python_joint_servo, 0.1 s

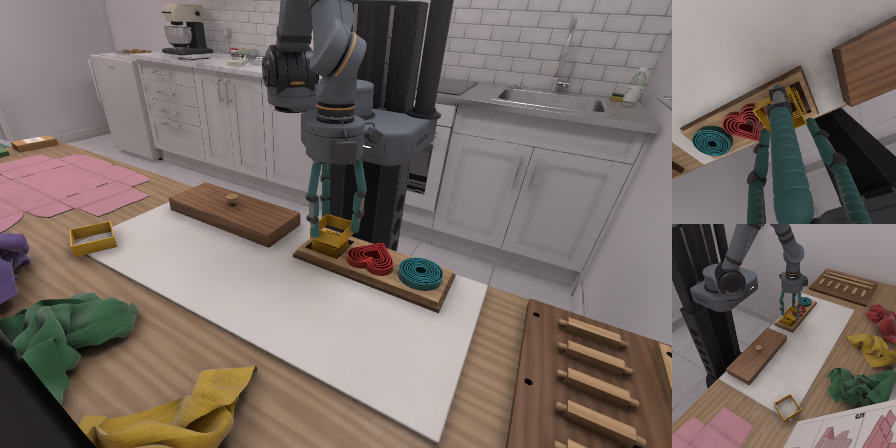R joints 26 -78 21 133 -6 29 27, 368 145 87, 0 1 -100, 28 -96 -1, 75. Torso joints 743. Camera 901 440 437, -76 -41 -50, -49 87 4
arm.servo_j([0.454, -1.353, 0.364, 2.329, -0.108, 0.506, 0.463])
arm.gripper.move(0.075)
torso.move(0.743)

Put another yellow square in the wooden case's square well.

arm.servo_j([0.482, -1.395, 0.379, 2.395, -0.074, 0.422, 0.514])
arm.gripper.move(0.071)
